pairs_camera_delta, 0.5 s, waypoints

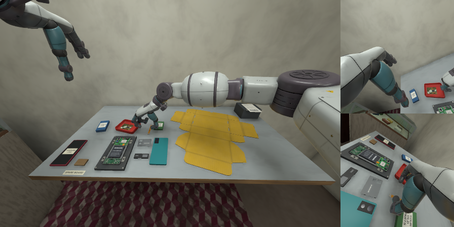R -137 82 646, -3 85 53, -99 -9 9, 31, tips 23 22 135, 24 93 137, 9 55 93. L -321 -173 390, -7 62 78, 13 78 -61, 119, tips 22 14 152, 30 -130 154, 6 -130 154. Base. Camera 1248, 0 -85 -52

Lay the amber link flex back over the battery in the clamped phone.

R: position x=+13 y=-10 z=+15 rotation rx=+0.5 ry=+0.6 rz=+0.2 grip=+1 thumb thumb_x=+1 thumb_y=-1 thumb_z=+0 index index_x=+0 index_y=+0 index_z=+0 middle middle_x=+0 middle_y=+0 middle_z=+0 | L: position x=+0 y=+0 z=+0 | base forward=+0 left=+0 turn_left=+0.0
